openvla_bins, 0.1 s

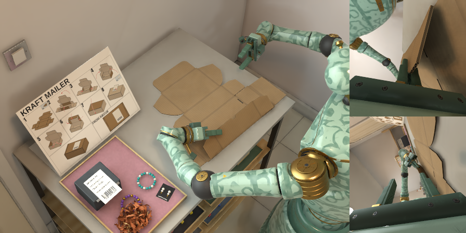R 281 -231 1858, -59 68 -44, 16 63 76, 57. L 166 61 1710, 90 -7 42, -41 13 90, 4. Base. Camera 1463, 0 -59 -81

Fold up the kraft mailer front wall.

128 128 128 127 128 128 132 128 128 128 128 128 129 0 128 128 128
